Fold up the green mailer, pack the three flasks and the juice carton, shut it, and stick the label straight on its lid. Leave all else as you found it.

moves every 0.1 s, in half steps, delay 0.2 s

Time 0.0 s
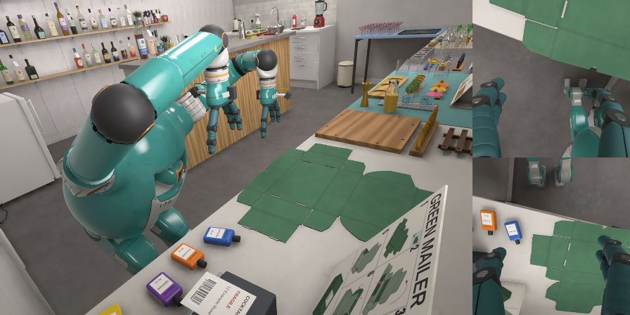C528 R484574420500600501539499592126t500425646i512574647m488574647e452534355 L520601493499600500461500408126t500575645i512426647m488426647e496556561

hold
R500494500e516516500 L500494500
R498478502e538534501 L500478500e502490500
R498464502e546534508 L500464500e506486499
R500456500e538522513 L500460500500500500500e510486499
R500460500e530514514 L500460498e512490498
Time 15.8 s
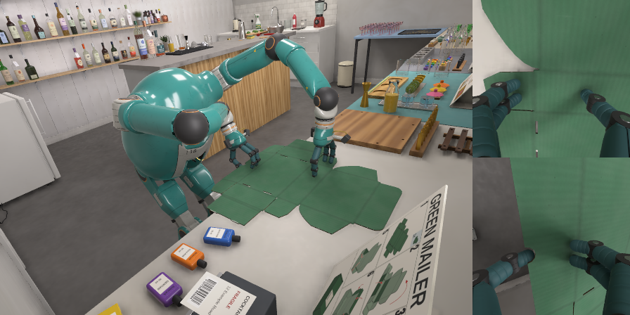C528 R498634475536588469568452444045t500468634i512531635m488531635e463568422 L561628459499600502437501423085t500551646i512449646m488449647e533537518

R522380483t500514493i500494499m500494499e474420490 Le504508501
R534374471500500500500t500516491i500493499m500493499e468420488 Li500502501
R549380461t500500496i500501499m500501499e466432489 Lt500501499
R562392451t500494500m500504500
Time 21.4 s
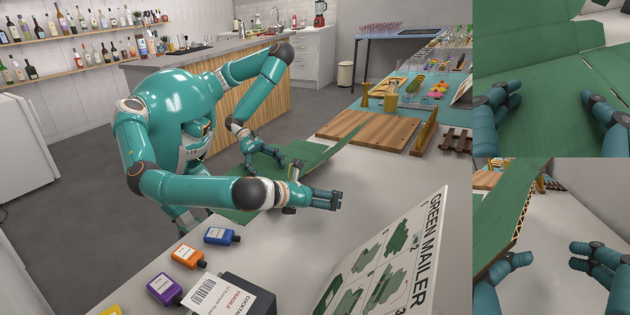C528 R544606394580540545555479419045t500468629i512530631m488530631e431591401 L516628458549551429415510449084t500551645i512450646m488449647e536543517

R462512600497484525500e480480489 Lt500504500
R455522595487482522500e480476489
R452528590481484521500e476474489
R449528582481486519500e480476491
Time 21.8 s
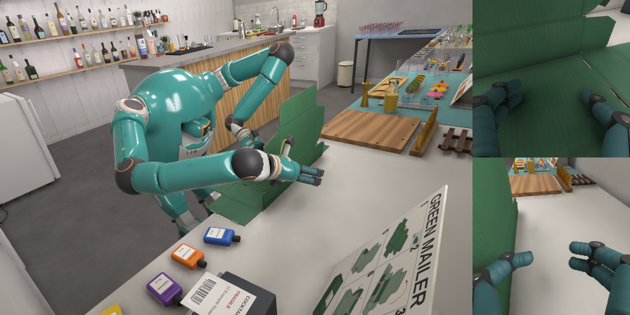C528 R536604416566550556567495426044t500469630i512530631m488530631e425587398 L516628458549551429415510449084t500551645i512450646m488449647e536543517

R451520568482490517500e483476492
R462508544488496512500e485478494
R503498493502500498500t500499500e500500500 Lt500504500
R543490445514504488500 Lt500504501
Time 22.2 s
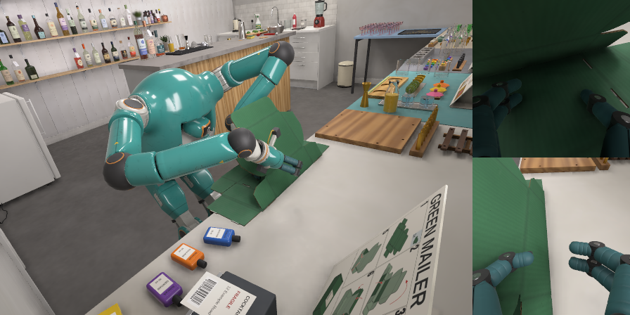C528 R525610434552567553575495434044t500469629i512530631m488530631e421582396 L516628458549551429415510449084t500551645i512450646m488449647e536543517

R559482419522510483500
R556474411521516479500t500499500
R546476413517516479500
R537482418511514480500 Lt500505500m500502500
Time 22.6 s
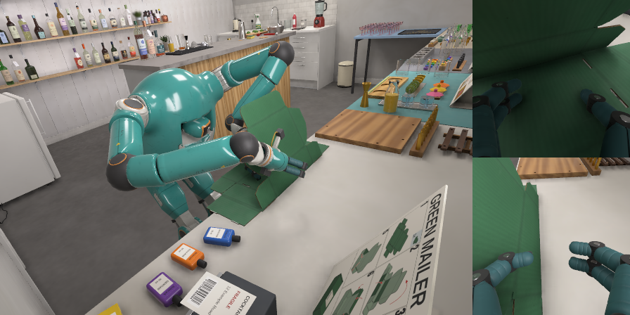C528 R532607423560557556571496430044t500469629i512530631m488530631e425586398 L516628458548551429415510449084t500551646i512450646m488449647e536543517

R528492425505514481500 Lt500505499
R521498434500512484500 L500510500506500501500
R516504443494510487500t500499501 L504490499513498504500
R515506451492508489500e507500503 L508470501522496511500e493438533
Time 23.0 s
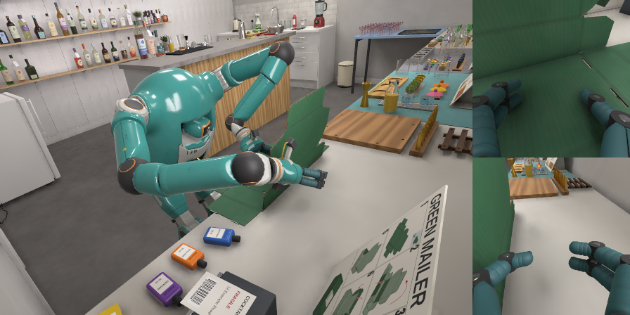C528 R539603408571544554563492423045t500468629i512530631m488530631e428589399 L516628458548551429415510449084t500551646i512450646m488450647e536543517

R514506456492508489500t500500501 L521464507529490520500t500501500m500500499e496422555
R510504454493508491500t500501500 L531472518534484527500t500497500m500499500e512442571
R493512436495506495500 L538482525537480533500e525470573
R469514422 L542490528537480535500t500497500e526488565
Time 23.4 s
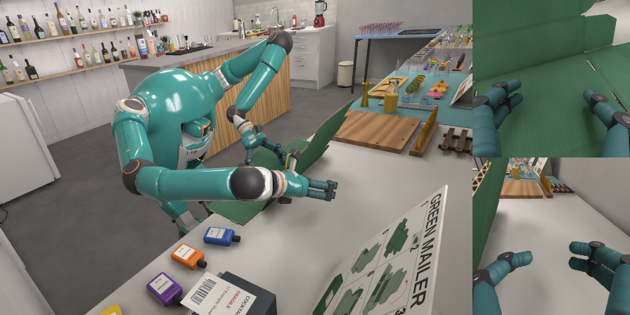C528 R543604396579540547557483420045t500467630i512530631m488530631e430590400 L519623459546565439416510447088t500555645i512450646m488451647e535533524

R435506430497500505500 L542494528537480535500e526504553
R411498456495498509500 L540496529537480533500e522510537
R412492505492496513500 L536496527533480530500
R426490549490496518500 L534496523530482526500
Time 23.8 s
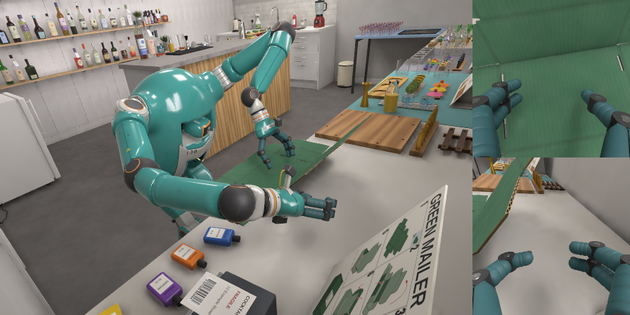C528 R536606381580540544555480419045t500468630i512530631m488530631e429589400 L528621466533589467423504436085t500552645i512450646m488450647e541529538

R430490575489494520500 L534500523530484528500
R424488588487492522500e409454487 L538506527533482530500
R417484597486492526500 L534514525530484528500
R413484599486492526500 L518532516519490518500
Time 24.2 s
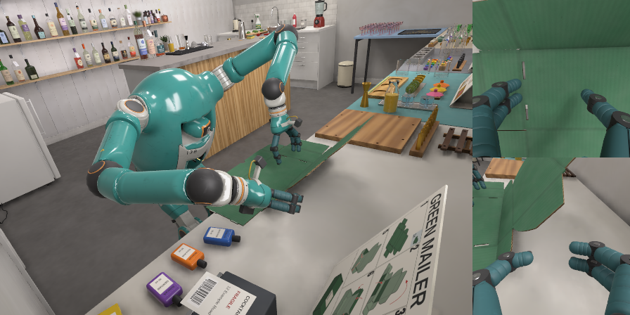C528 R518604389573553543560481422045t500468630i512530631m488530631e408585394 L535621472514599492432504427085t500552645i512450646m488450647e544533542

R416486601484492527500 L507542507507496507500
R420488604484492529500 L502536502
R433496611480492527500 L500524500
R459510619474494528500 L500518502
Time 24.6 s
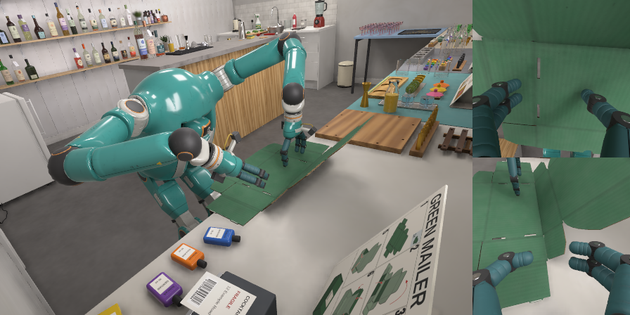C528 R499602411559571538567484427045t500468630i512530631m488530631e391572394 L539627476500600508437506422085t500552645i512450646m488450647e547539540

R484524626470498529500 L502518502
R506534626467500525500e631496497 Lt500502501
R520540626465502521500 Le494498487
R524544626463502522500 Lt500503501
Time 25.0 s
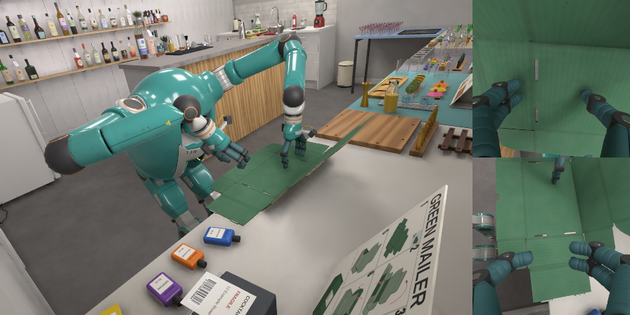C528 R488604436541588524572485432045t500468630i512530631m488530631e397567394 L539628476499600506437504422083t500550645i512450646m488450647e547541540

R524546622462502520500
R518552615464502515500
R510560600466504505500 Lt500504501
R500572571472502490500
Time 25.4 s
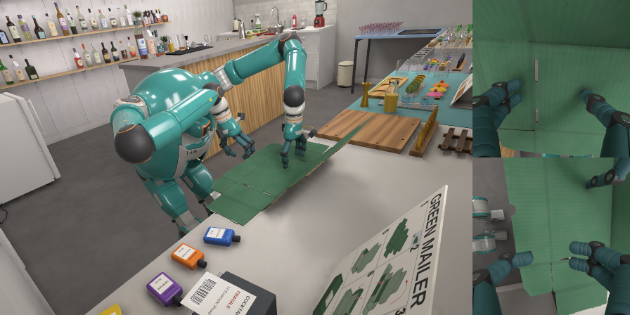C528 R492614463526596497574478437045t500468630i512530631m488530631e438566402 L539628476498600505437503423083t500550645i512450646m488450647e547540540

R494566541481500482500
R494534515492500489500 L500516500
R498508502
Lt500504500
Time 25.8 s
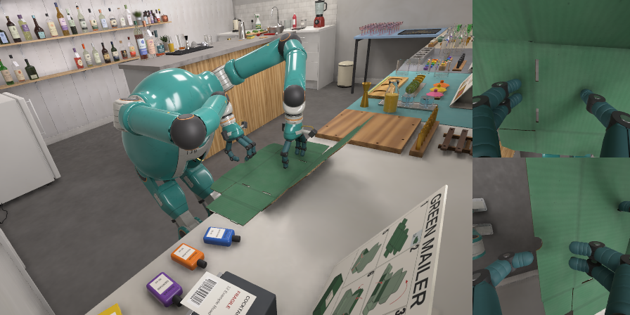C528 R493628479530592475571461442045t500468630i512530631m488530631e462571420 L540628476498600505437503422084t500551646i512450646m488450647e547540540

R502502500 Lt500505500
R504510497498500498500
R509528493493500491500
R518536485492500489500
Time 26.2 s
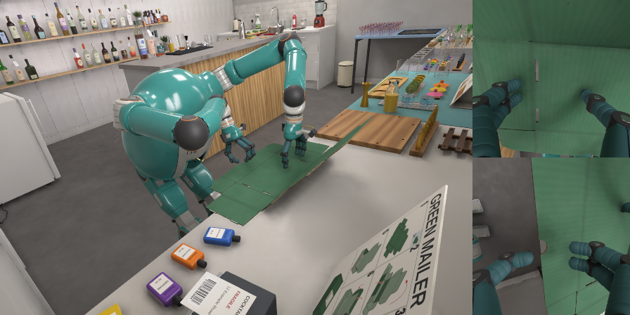C528 R493630479532591474571459442045t500468630i512530631m488530631e463572421 L539628476498600505437503422084t500551645i512450646m488450647e547540540

R531522473e491502491 Lt500505500
R534496471
R523466480504500501500
R514444488508500501500
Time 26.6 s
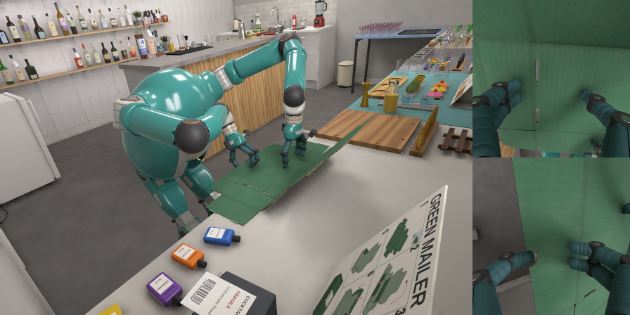C528 R497634475536588470568453444045t500468630i512530631m488530630e462574421 L540628476498600505437503422084t500551645i512450646m488450647e547540540

R518438483514500500500 Lt500505501
R529442474520500497500t500502498 Lt500505501
R541454464523500493500t500505498
R551468458527500488500t500507497
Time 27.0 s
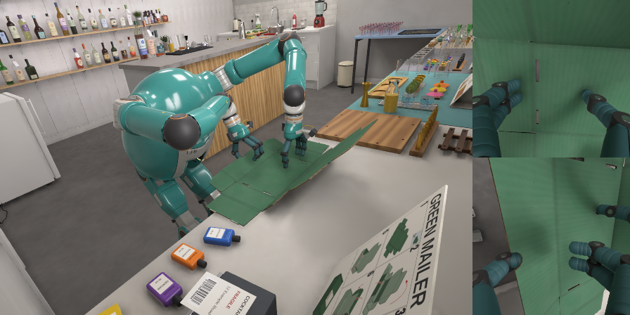C528 R501623472536591477569458441049t500464631i512530631m488530631e457569416 L540627476498600505437503422085t500552645i512450646m488450647e547540540

R554486456526500484500t500508497e439510456
R552500456524500482500t500508497e444520464
R547512459522502483500t500508498 Lt500504500
R527514474t500508498
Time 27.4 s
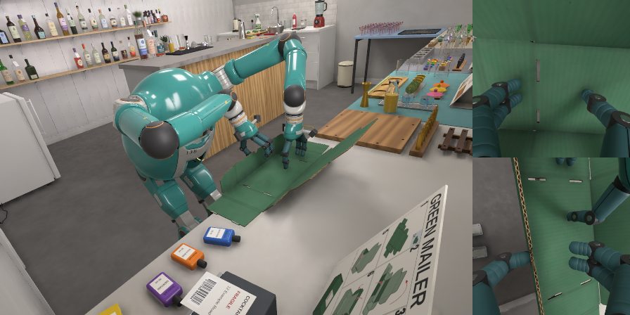C528 R511618464544590495566464434048t500465630i512530631m488530631e445569406 L540628476499600505438503422085t500553646i512450646m488450647e547540540

R487496510491500505500 Lt500503500
R454490543481500519500t500505499
R439506555483500521500t500502500 Lt500503500
R439510551492498515500t500500501 Lt500502500
